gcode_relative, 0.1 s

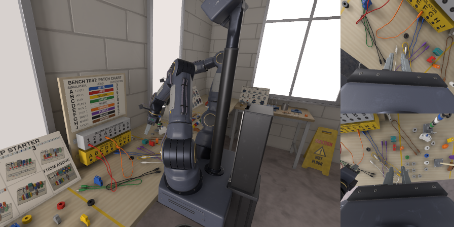R 428 -303 364, 26 0 -96, -1 -100 0, 21. L 429 -78 233, 28 20 -94, 58 -82 0, 20. Base. Camera -167 678 679, 47 -82 -32, -86 -51 4

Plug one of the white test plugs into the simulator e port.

T2 G91 G1 X-0.7 Y-0.4 Z-10.1
